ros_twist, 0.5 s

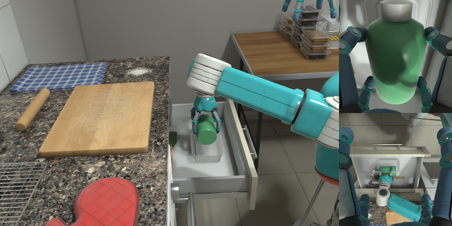R 291 -1 535, 0 0 -100, 0 100 0, 126, tips 0 -73 123, 72 0 123, 0 72 123, -72 0 123. L 544 167 117, -1 1 -100, 1 -100 -1, 95, tips 0 54 123, 52 0 123, 0 -55 124, -56 0 124. Camera -122 949 795, 63 -58 -52, -70 -71 -7

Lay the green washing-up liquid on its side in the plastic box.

right_twist: {linear: {x: 0.000, y: 0.000, z: 0.000}, angular: {x: 0.00, y: 0.00, z: 0.00}}
right_gripper: {position: 0.126}
right_thumb: {thumb_x: 0.000, thumb_y: 0.000, thumb_z: 0.000}
right_index: {index_x: 0.000, index_y: 0.000, index_z: 0.000}
right_middle: {middle_x: 0.000, middle_y: 0.000, middle_z: 0.000}
right_ring: {ring_x: 0.000, ring_y: 0.000, ring_z: 0.000}
left_twist: {linear: {x: -0.004, y: 0.002, z: -0.048}, angular: {x: 0.00, y: 0.00, z: -0.02}}
left_gripper: {position: 0.081}
left_thumb: {thumb_x: 0.000, thumb_y: 0.000, thumb_z: 0.000}
left_index: {index_x: -0.002, index_y: 0.000, index_z: 0.000}
left_middle: {middle_x: 0.000, middle_y: 0.000, middle_z: 0.002}
left_ring: {ring_x: 0.000, ring_y: 0.000, ring_z: 0.002}
